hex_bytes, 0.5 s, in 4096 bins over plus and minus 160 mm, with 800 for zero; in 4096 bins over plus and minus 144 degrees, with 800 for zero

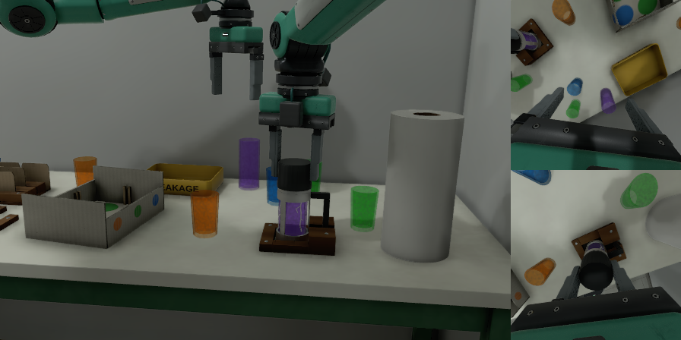R 66 204 799, 0 100 0, 94 0 -34, 52. L -38 101 1016, 0 100 0, -65 0 76, 110. Base. Camera 326, 0 25 97, 100 -1 0

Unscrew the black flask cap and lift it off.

7F87FE823802805801633800800800800800800000800800800
